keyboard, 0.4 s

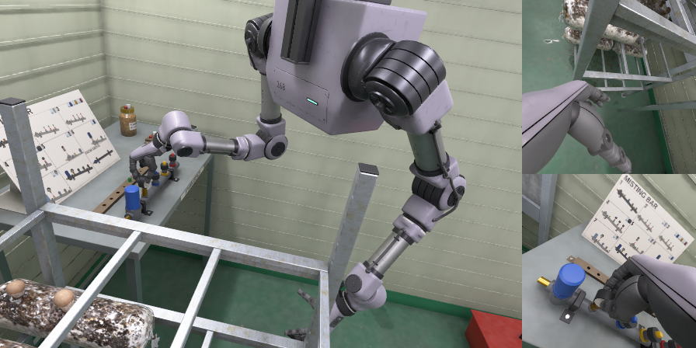R -303 561 907, -1 100 0, -98 -1 21, 11, tips 14 34 123, 22 60 126, 5 60 125, -12 42 56, -28 40 51. L 204 788 636, -68 44 58, 22 -64 74, 96, tips 15 12 123, 26 -105 124, 5 -106 125, -16 -106 122, -40 -102 103. Base. Camera 1546, 6 48 88, 99 -13 0

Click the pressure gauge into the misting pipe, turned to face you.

R> a1 r5 x11
